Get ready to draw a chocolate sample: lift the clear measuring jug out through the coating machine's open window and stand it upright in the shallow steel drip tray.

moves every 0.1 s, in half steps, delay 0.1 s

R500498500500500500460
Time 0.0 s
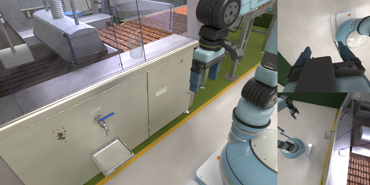C536 R548587375500600500577500563094e644517430

R500498507500500500460
R498500521500500500460
R494502546500500500460
R489506573500500500460
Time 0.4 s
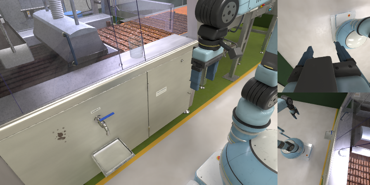C536 R548587378500600500577500564074e645517430

R484508593500500500466
R484508606
R483508612
R483508612
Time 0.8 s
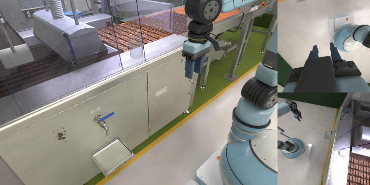C536 R545589399500600500577500564038e649517433

R481510613
R484508613
R484508613
R484508613
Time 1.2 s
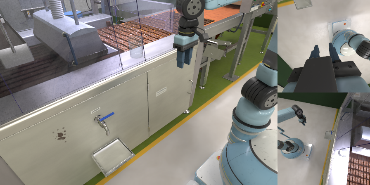C536 R541591423500600499577500564035e650517434

R483510612
R483508612501498502500
R481508613502494506500
R483508615503488510500
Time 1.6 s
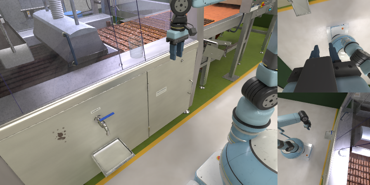C536 R537594447499600499577501564035e647517435

R481508613505484514500
R481506613505480516500
R480506611506478518500
R479506613505476521500
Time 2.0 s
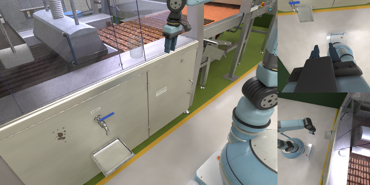C536 R533596471489599501567507574035e643517435

R479506613505474521500
R480504614505474524500
R479504610505472524500
R481504609506472525500
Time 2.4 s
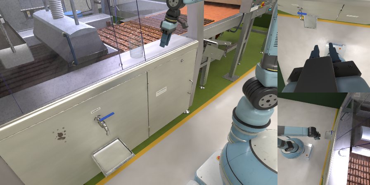C536 R528597495473596500551514585035e637518437

R479506607508470524500e442508515
R479502607508470524500
R476502602505470524500
R481502606505472524500
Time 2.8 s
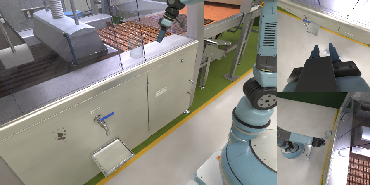C536 R524599518458590497529517594035e625519441

R480504604506472525500
R480502604506470525500
R477502607506470525500
R474502606505472524500
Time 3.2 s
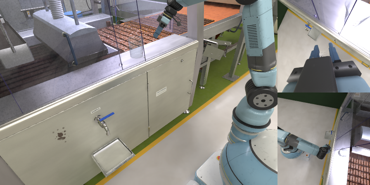C536 R519600540444582489505517598035e610524452

R472502607505474524500e434552593
R469504607507474522500
R464506603505474521500
R458506601504478519500
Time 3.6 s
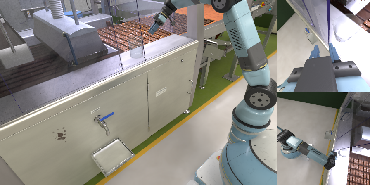C536 R513601563435573480483512598035e597535472

R446508595503480518500
R435512587503482515500e455596608
R425516580503488510500e454602599
R417520569500494507500e456608589
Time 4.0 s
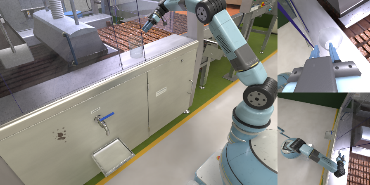C536 R501604583430566471468507594035e588553496

R422518555
R429518542
R449510528
R465506516
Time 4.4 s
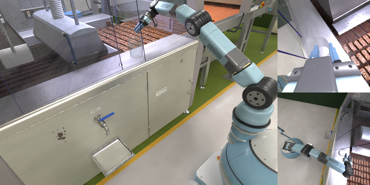C536 R485608594430564470466506594035e580575513

R483498507
R493498500501500502500
hold
hold
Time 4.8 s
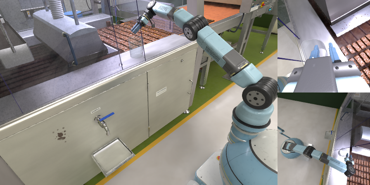C536 R482609596429564470466506594035e578583518

hold
R502496499
R502494499
R503492498
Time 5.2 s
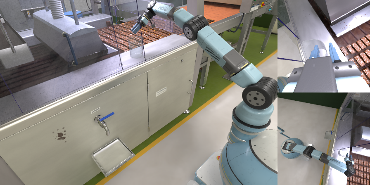C536 R482609596429564470466506594035e578582517

hold
hold
hold
hold
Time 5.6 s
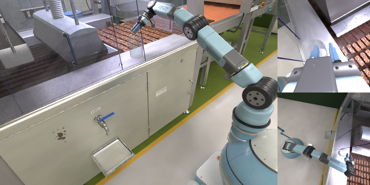C536 R482608596429564470466506594035e578582517

R498508497500500500497
R494520495500500500496
R487536492
R484546492500500500496
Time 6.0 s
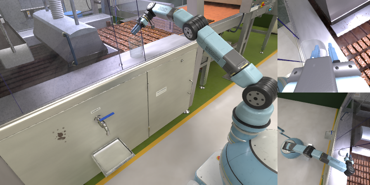C536 R481612595429564470466506594031e578582517

R484546492
R487534492500500500495
R491520494
R495512496
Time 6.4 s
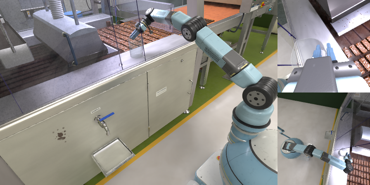C536 R477621594429564470466506594022e575583516

R499502496
hold
hold
R502496499502500499496
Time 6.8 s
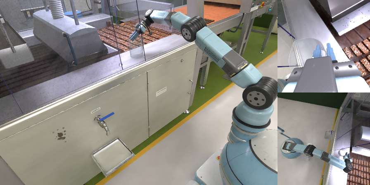C536 R477622593429564470466506594022e575583515

hold
R500496500500500500496
R500496500500500500496
R502496499
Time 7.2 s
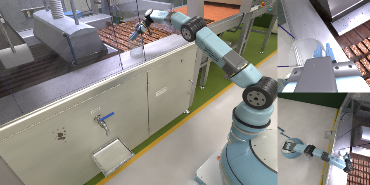C536 R477622594429564470466506594018e575583515

R502494499500500500496
R502496499500500500496
R502496499500500500496
hold
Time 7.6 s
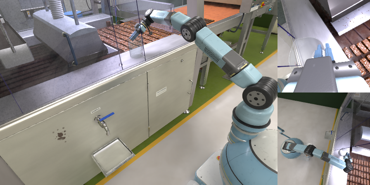C536 R477622594430565470466506594014e575583515

R502498499500500500496
R500496497
R500490497
R500480497
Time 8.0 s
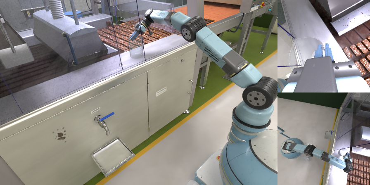C536 R477622594430565471466506594012e575583515

R502464499
R502456499
R502460499
R502472499
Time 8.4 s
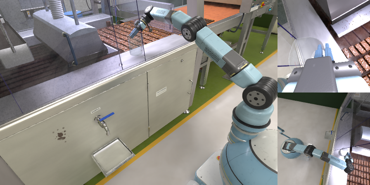C536 R477616594430565470466506594012e576583516

R502484499
hold
hold
hold
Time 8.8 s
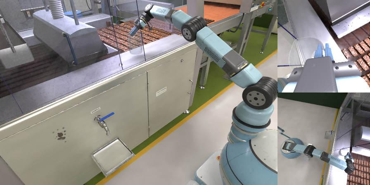C536 R477614594430565470466506594012e576584516

R513492508e500502500
R527490517
R551486529
R573482538498500501500
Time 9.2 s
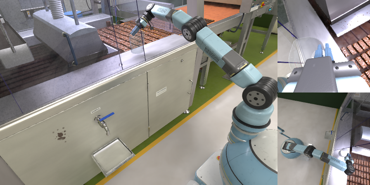C536 R480613596430565471466506594012e576584517

R594478530
R603478511
R601474478
R594478448e530392426
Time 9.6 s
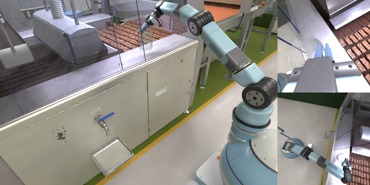C536 R500609601429564470466506594012e585576518

R577480419e524390408
R563484404
R551488393
R543492389500500497500
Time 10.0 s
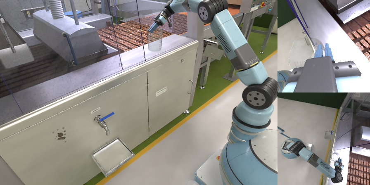C536 R515607585429564471466506594012e592553500

R531496387
R524504388499502498500e532436409
R511518387
R499532391499502498500
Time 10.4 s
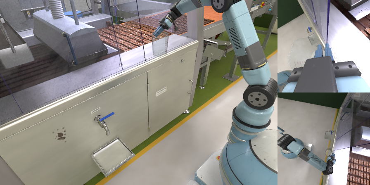C536 R521608561429564472468506595012e600537481

R488550402499504498500
R478562412500504500500
R470574423500504500500
R466580431499504498500
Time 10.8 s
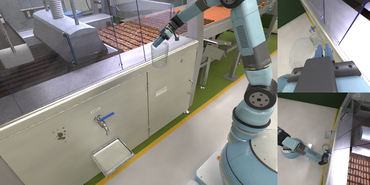C536 R518619541428564474470506595012e604531469

R464586437499504498500e468510491
R462588441500504500500
R460590445500506500500
R459588448499506498500
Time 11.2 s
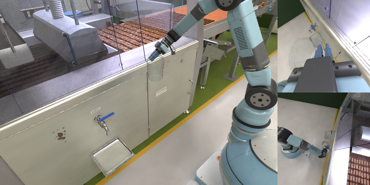C536 R510639528427564476474506596012e599532466

R458590449499504498500
R459590451498504501500e444532509
R458592454498506501500
R458594454500506500500
